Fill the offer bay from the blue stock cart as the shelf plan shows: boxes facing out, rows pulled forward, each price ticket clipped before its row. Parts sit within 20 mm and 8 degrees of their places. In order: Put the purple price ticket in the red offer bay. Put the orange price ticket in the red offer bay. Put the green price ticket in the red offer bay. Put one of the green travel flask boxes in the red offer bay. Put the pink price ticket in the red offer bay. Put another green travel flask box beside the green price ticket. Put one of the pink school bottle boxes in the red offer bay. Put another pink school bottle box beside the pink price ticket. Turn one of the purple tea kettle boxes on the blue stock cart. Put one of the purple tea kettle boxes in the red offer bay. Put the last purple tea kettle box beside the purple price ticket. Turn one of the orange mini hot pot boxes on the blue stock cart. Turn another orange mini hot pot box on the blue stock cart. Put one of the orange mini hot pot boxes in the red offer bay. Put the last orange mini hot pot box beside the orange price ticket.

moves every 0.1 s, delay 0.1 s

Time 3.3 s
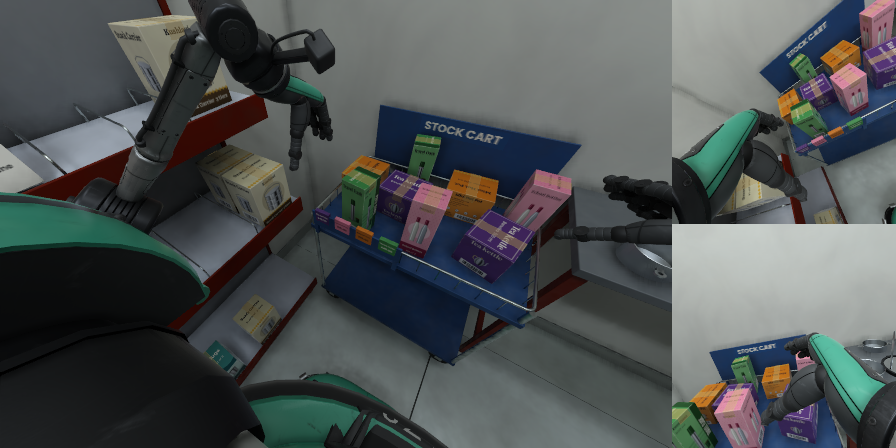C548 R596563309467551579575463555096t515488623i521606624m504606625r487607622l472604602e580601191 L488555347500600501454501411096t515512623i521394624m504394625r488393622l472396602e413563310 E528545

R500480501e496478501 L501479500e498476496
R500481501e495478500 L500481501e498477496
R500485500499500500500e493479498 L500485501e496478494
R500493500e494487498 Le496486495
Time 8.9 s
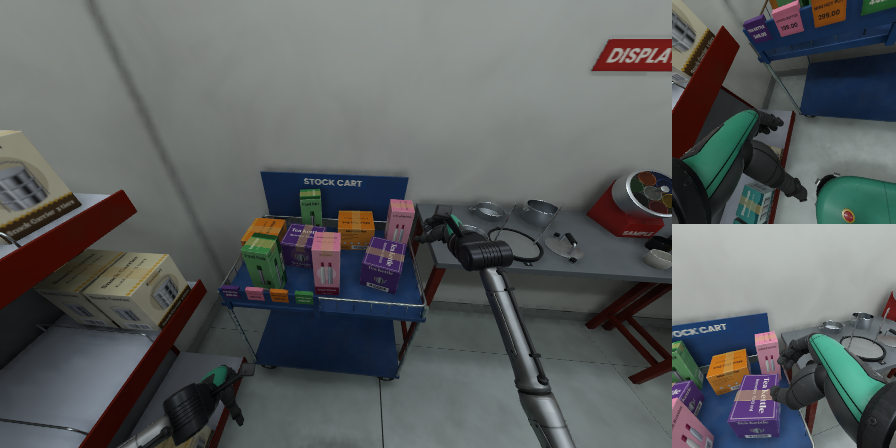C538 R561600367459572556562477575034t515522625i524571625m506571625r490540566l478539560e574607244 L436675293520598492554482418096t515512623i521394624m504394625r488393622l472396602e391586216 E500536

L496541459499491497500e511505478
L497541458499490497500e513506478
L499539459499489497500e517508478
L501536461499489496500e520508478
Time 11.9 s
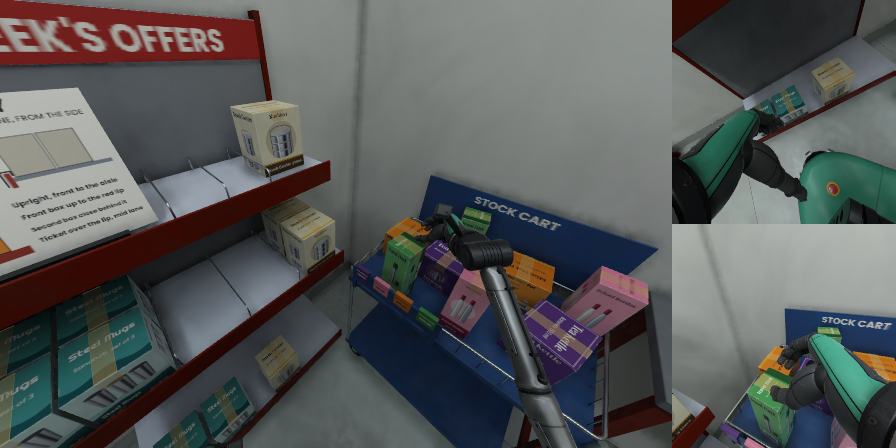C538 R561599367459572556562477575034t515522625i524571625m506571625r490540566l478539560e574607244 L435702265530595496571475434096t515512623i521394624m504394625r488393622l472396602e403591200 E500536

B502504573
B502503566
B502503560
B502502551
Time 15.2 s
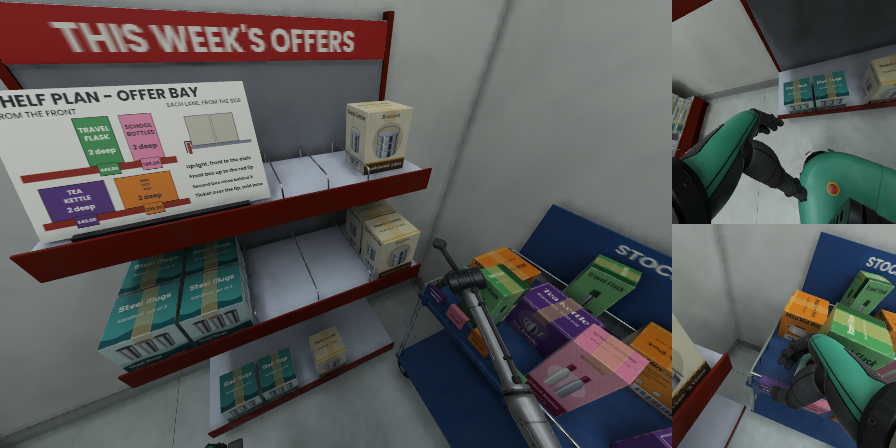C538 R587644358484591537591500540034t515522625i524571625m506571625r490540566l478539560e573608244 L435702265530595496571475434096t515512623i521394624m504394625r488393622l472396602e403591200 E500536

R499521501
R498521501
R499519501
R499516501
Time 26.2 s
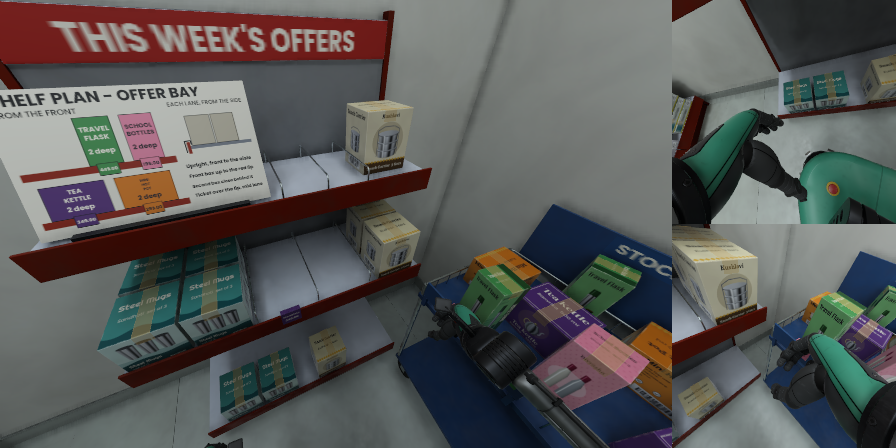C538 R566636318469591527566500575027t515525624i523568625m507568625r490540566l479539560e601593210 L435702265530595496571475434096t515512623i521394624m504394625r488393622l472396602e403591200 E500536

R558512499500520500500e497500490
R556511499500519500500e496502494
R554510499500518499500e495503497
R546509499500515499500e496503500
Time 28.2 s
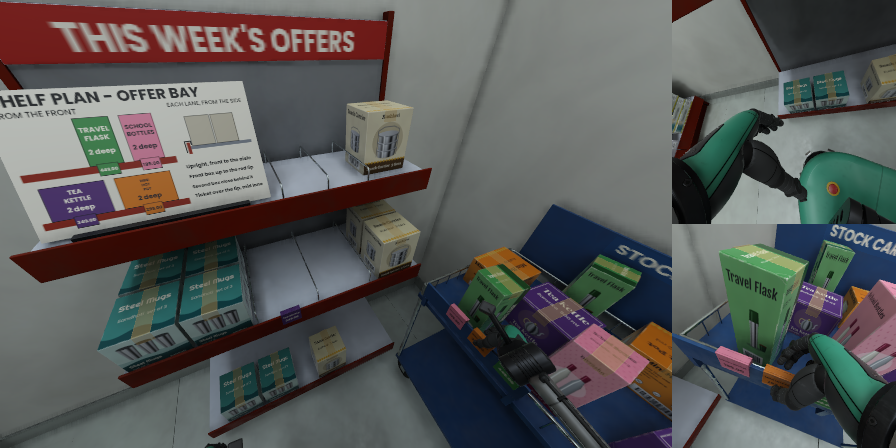C538 R602657321484592537592500540033t515522624i523571625m507571625r490540566l479539560e595598210 L435702265530595496571475434096t515512623i521394624m504394625r488393622l472396602e403591200 E500536

hold
hold
Rt500506500i500496500m500495500
hold
Ri500496500m500495500
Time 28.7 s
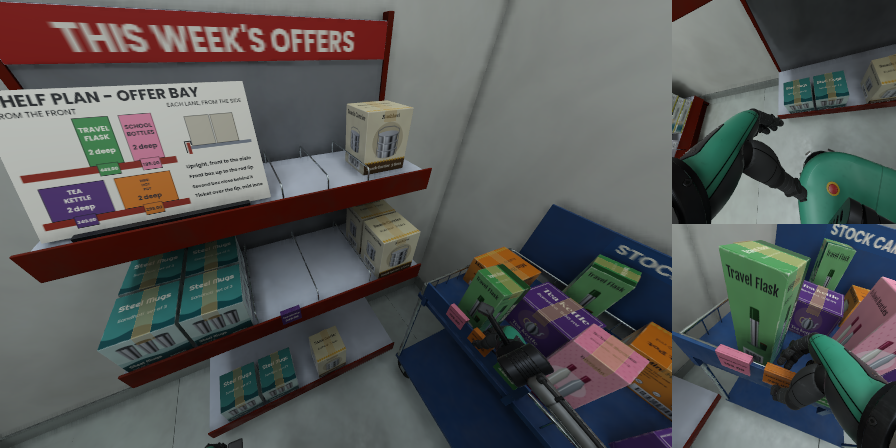C538 R602658321484592537592500540029t515525624i523569625m507569625r490540566l479539560e595598210 L435702265530595496571475434096t515512623i521394624m504394625r488393622l472396602e403591200 E500536

Rt500504500i500496500m500495500
Rt500504500i500496500m500495500
Rt500504500i500496500m500495500
Rt500504500i500496500m500495500
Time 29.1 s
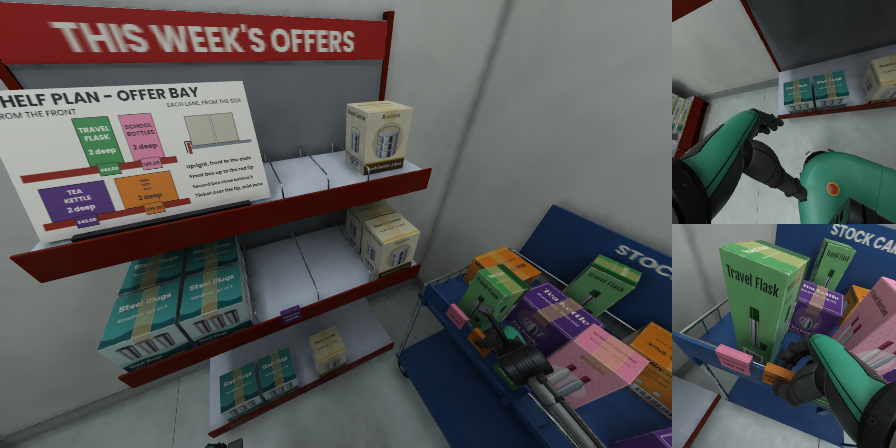C538 R602658321484592537592500540017t515531624i523564625m507562625r490540566l479539560e595598210 L435702265530595496571475434096t515512623i521394624m504394625r488393622l472396602e403591200 E500536

Rt500504500i500496500m500495500
Rt500504500i500496500m500494500
Rt500499500i500496500m500500499
Ri500495500
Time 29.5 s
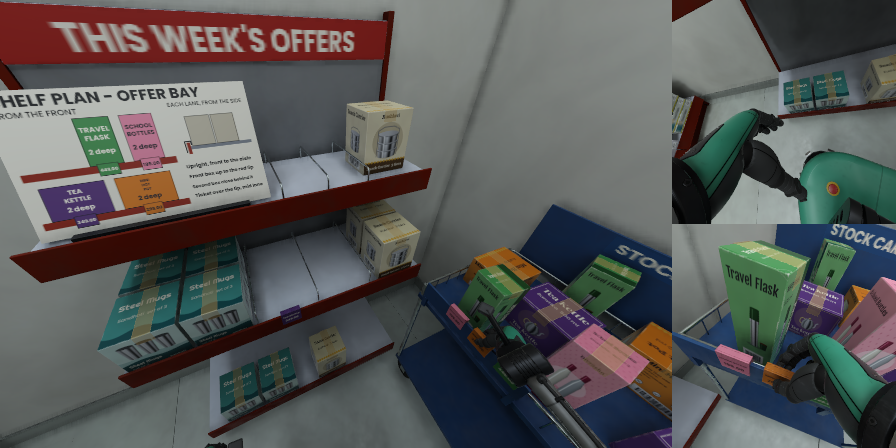C538 R602658321484592537592500540011t515533625i524560625m507559627r490540566l479539560e595598210 L435702265530595496571475434096t515512623i521394624m504394625r488393622l472396602e403591200 E500536

Rt500507498i500499499m499495498
Rt501516495i499496498m499491497r500500498l500501498
Rt502524492i498493497m499488496r500500497l501500497
R500495500t502523492i498491497m499488495
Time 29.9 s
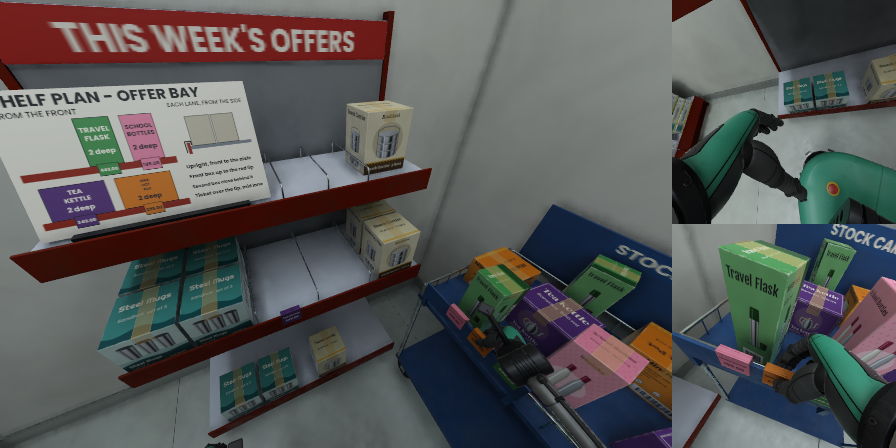C538 R602658321484592537592500540010t515534624i524559625m506558626r490540565l479539559e595598210 L435702265530595496571475434096t515512623i521394624m504394625r488393622l472396602e403591200 E500536

R500488500r500500497l501500497
R500480501t502521492i499490496m499487494r500500497
R500475500500499500500l500500498
R495473500500494500500r500500497l500500498
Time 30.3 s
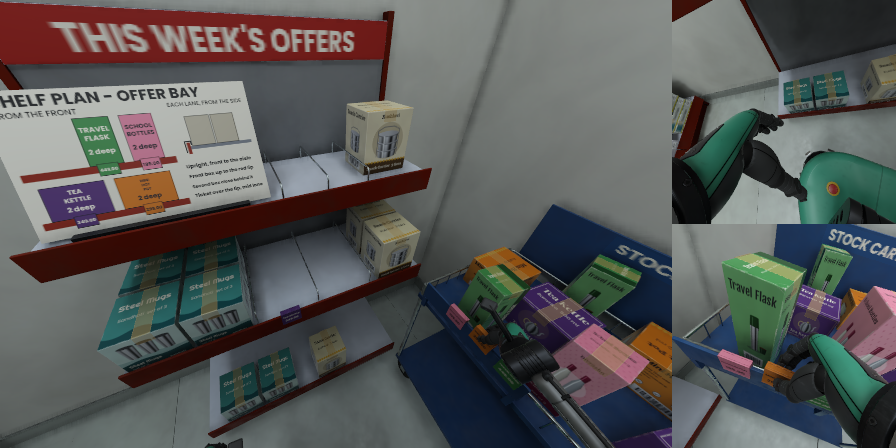C538 R602652321484591537592500540009t515535624i523559625m506558626r490540561l479539555e595597209 L435702265530595496571475434096t515512623i521394624m504394625r488393622l472396602e403591200 E500536

R486473499500488500500e519484495
R475477500500483500500r500501497l500501498
R463484501500480500500
R455492502500480500500
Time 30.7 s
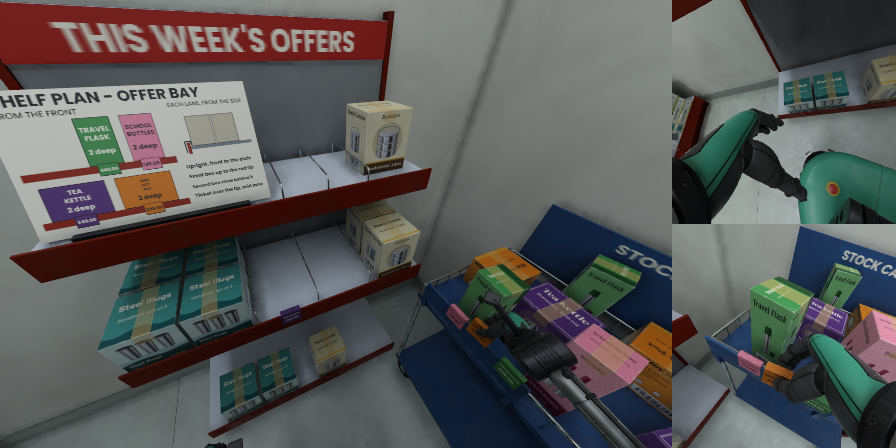C538 R595643321478592534584500555009t516535624i524559625m506558626r490541558l479540553e601592207 L435702265530595496571475434096t515512623i521394624m504394625r488393622l472396602e403591200 E500536

R451497503500480500500r499501498l500501499e507497508
R449499505500480501500e506499512
R449500506500480501500e505501516
R449501508501480501500t501521492m499487493r500501499l500501499e502503519
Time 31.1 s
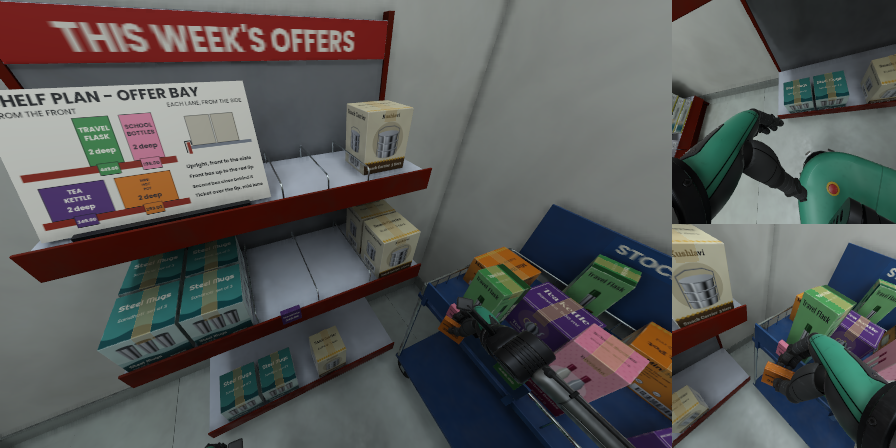C538 R575642322470592526565500576009t516535624i524559625m506558626r490542557l478541552e604591210 L435702265530595496571475434096t515512623i521394624m504394625r488393622l472396602e403591200 E500536

R450502509500480500500
R451502510500480500500
R452502511500480500500
R453503513500480501500
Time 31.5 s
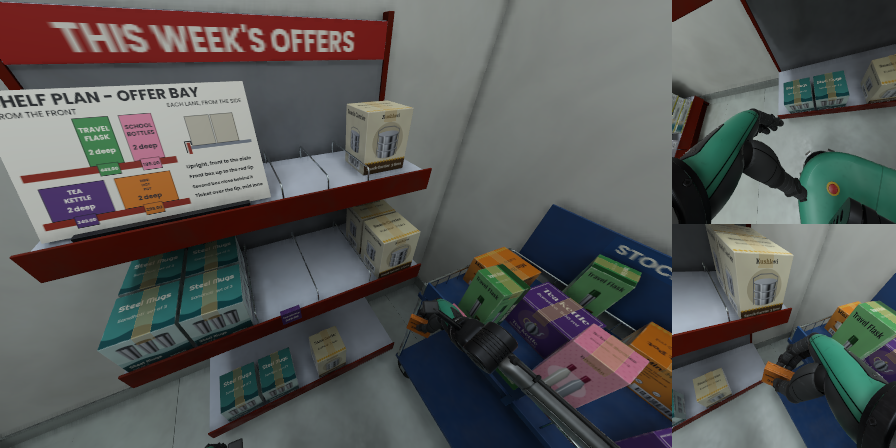C538 R555643325464592517542500591009t515534624i524559625m506558626r490542556l478542551e604593219 L435702265530595496571475434096t515512623i521394624m504394625r488393622l472396602e403591200 E500536

R455503515500479501500
R457504517500480501500
R459504518501480500500
R460503520501480500500
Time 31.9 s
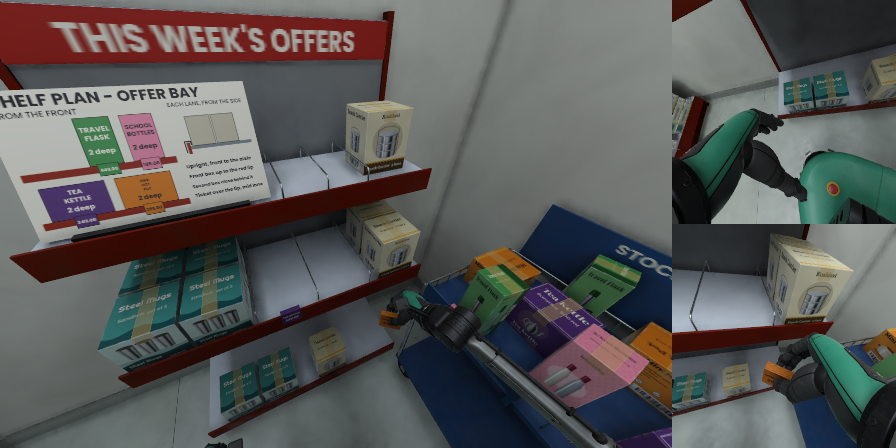C538 R537644330460592506516500599009t515534624i524559625m506558626r490542556l478542551e601596231 L435702265530595496571475434096t515512623i521394624m504394625r488393622l472396602e403591200 E500536

R463502522500480500500
R466502525500480501500
R470502527500480501500
R474502529500480500500
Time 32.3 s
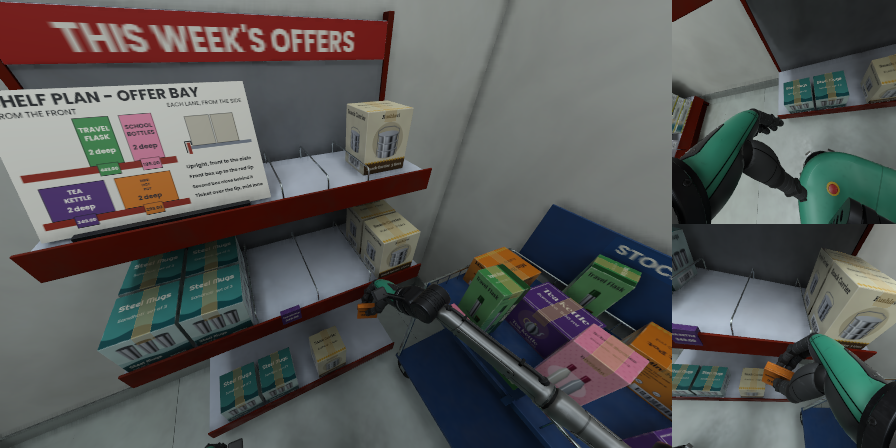C538 R523646339460592495488500599009t515534624i524559625m506558626r490542556l478542551e596597246 L435702265530595496571475434096t515512623i521394624m504394625r488393622l472396602e403591200 E500536

R477501530500481500500
R481501527500484500500
R486500521501488501500
R492499513501492501500
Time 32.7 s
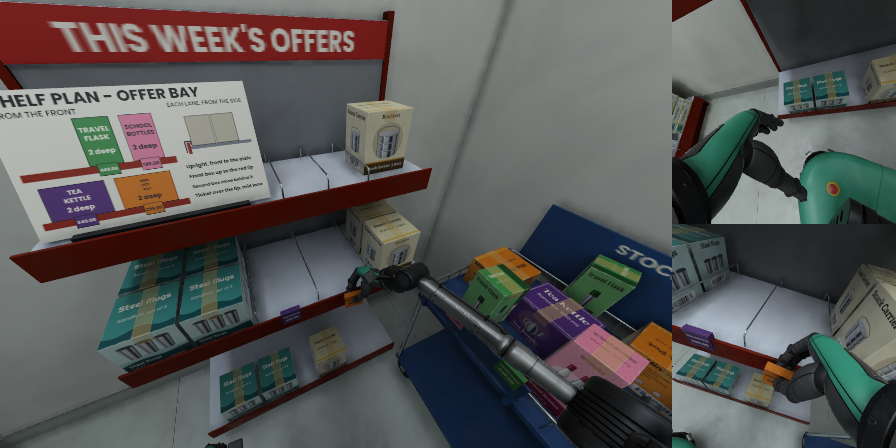C538 R514647349463592485464501593009t515534624i524559625m506558626r490542556l478542551e589594262 L435702265530595496571475434096t515512623i521394624m504394625r488393622l472396602e403591200 E500536

R497499506
hold
hold
hold
R499501505
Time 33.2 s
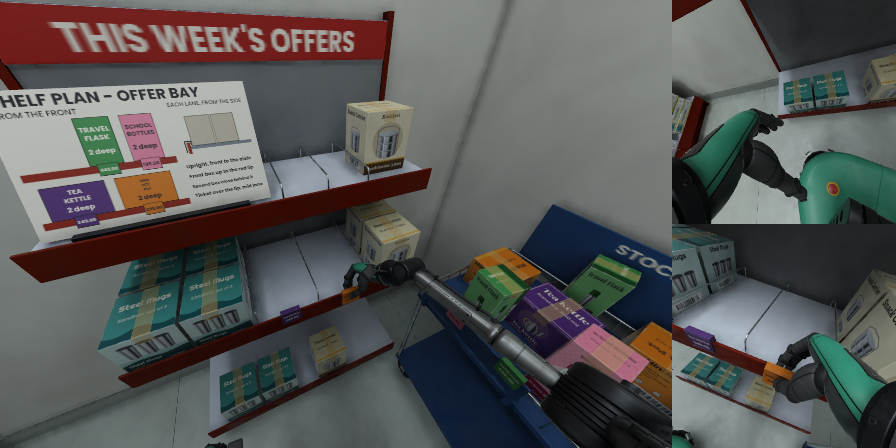C538 R513647351463591484460499591009t515534624i524559625m506558626r490542556l478542551e585593267 L435702265530595496571475434096t515512623i521394624m504394625r488393622l472396602e403591200 E500536

R496501510500501499500
R494501513
R494502512
R496504510
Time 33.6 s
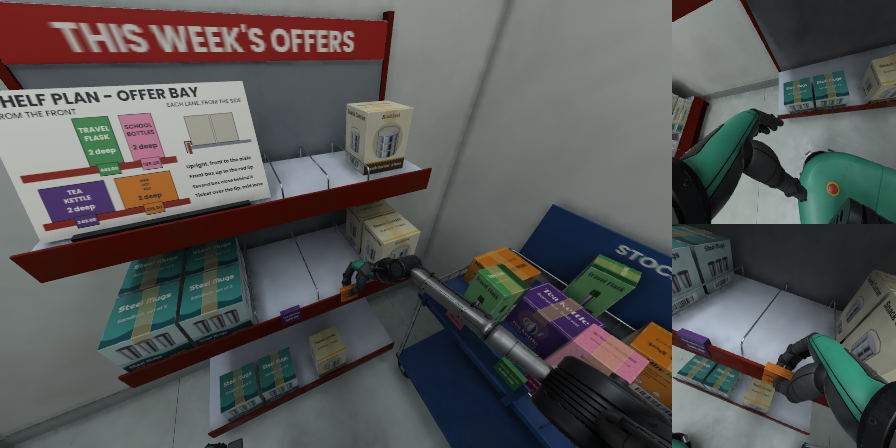C538 R511647355463592484460500592009t515534624i524559625m506558626r490542556l478542551e583593269 L435702265530595496571475434096t515512623i521394624m504394625r488393622l472396602e403591200 E500536

R497504508
R499505504
R500507501
R501508500500501500500
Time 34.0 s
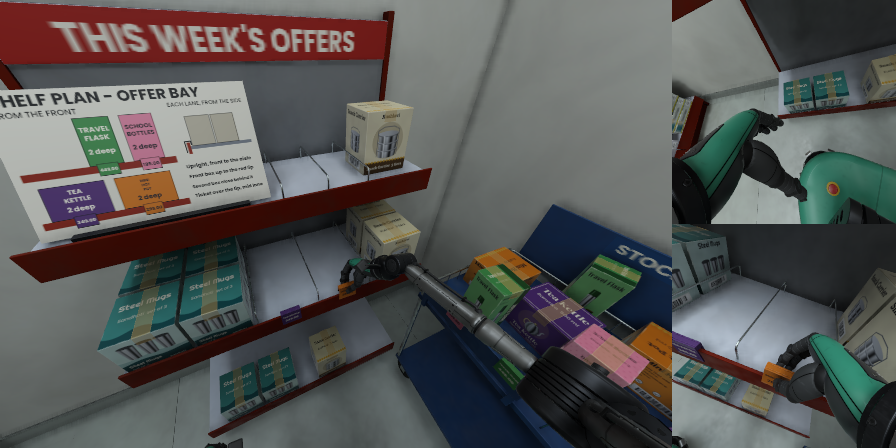C538 R510649358463592484460500592009t515534624i524558625m506558626r490542556l478542551e579592271 L435702265530595496571475434096t515512623i521394624m504394625r488393622l472396602e403591200 E500536

R500509499
R500509499
R500509499
R500506499
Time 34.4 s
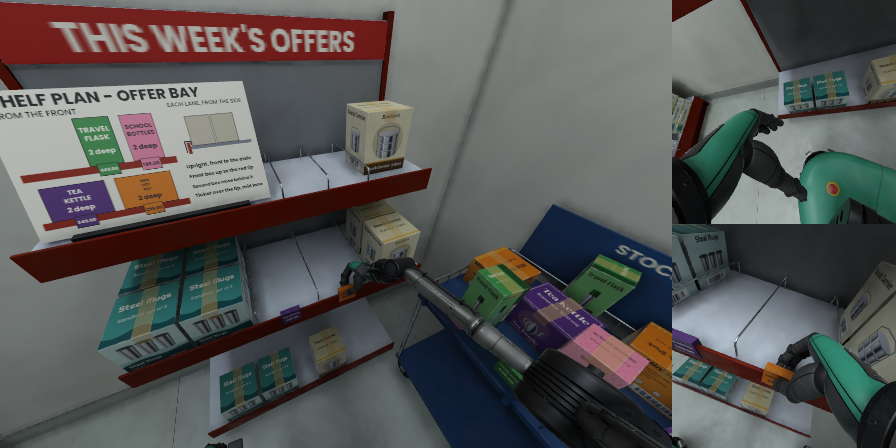C538 R510652357463592485461500592009t515534624i524558625m506558626r490542556l478542551e578593271 L435702265530595496571475434096t515512623i521394624m504394625r488393622l472396602e403591200 E500536

Rt501521492i498492497m499486493r500501500
hold
hold
Rt500511497i499496499m500493497
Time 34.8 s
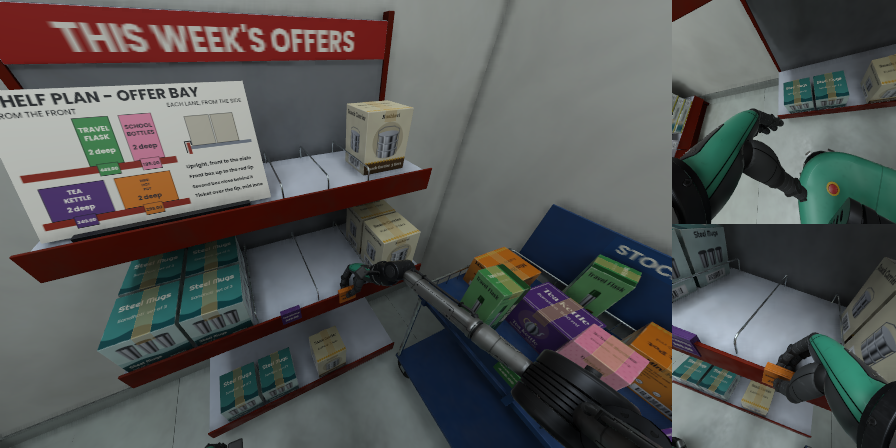C538 R510654357463592485461500592009t515534624i523559625m506558626r490543556l478542551e578593271 L435702265530595496571475434096t515512623i521394624m504394625r488393622l472396602e403591200 E500536

Rt501500500i501500500m500499500r500499500
Rt500499500i501501500m500501500
Rt500499500i500502500m500501500
Rt500499500i500502500m500502500
Rt500498500i500503500m500502500
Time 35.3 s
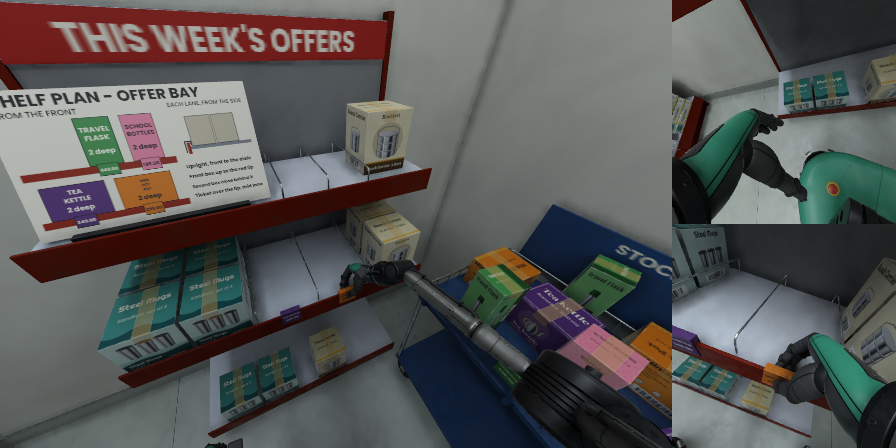C538 R510654357463592485461500592013t515532625i524560625m506560626r490542556l478542551e578593271 L435702265530595496571475434096t515512623i521394624m504394625r488393622l472396602e403591200 E500536

Rt500492499i500507500m500509499r500499503l500499503
Rt500494500i500506500m500510499r500499504
Rt500496500m500507499r500497505l501498506
Rm500501500r500499506l500499503
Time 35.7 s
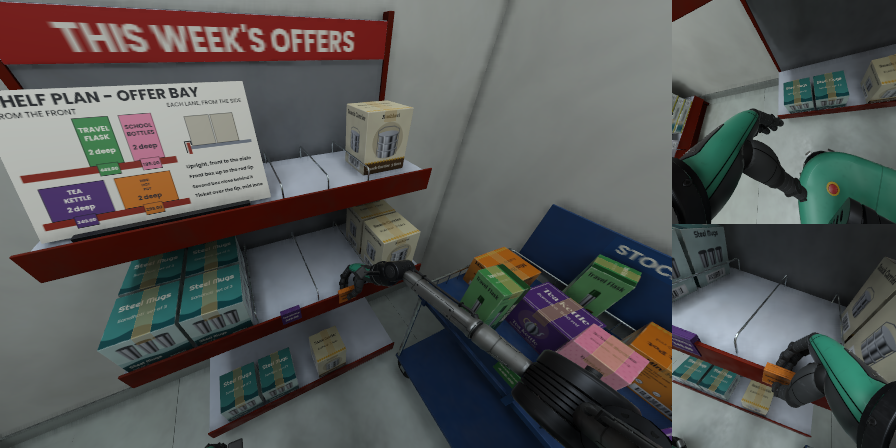C538 R510654357463592485461500592025t515526624i524566625m507567625r490541559l478541553e578593271 L435702265530595496571475434096t515512623i521394624m504394625r488393622l472396602e403591200 E500536

R500494500l500500503
R501485499r500501503l500500502
R503476495r500500502
R506471488
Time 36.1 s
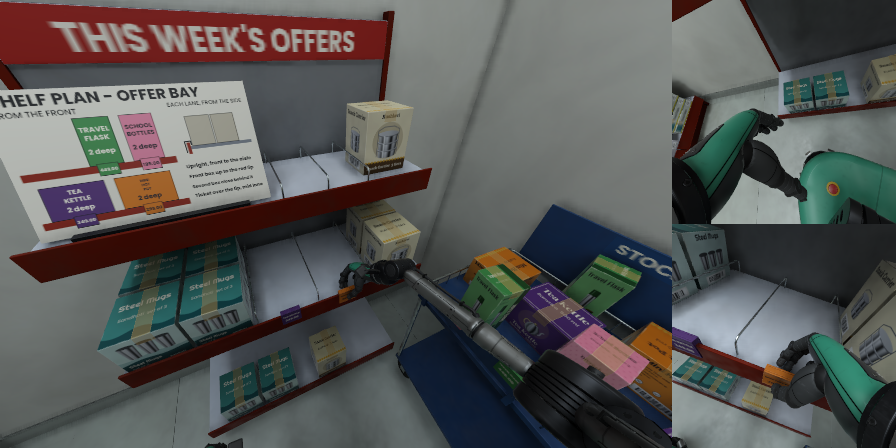C538 R510651357463592485461500592027t515526625i524568625m507568625r490540564l478540557e579593270 L435702265530595496571475434096t515512623i521394624m504394625r488393622l472396602e403591200 E500536

R510470480500503500500r500500501l501500501e529496486
R515472475500509499500
R520478473500515498500
R525482475500518498500l500499501
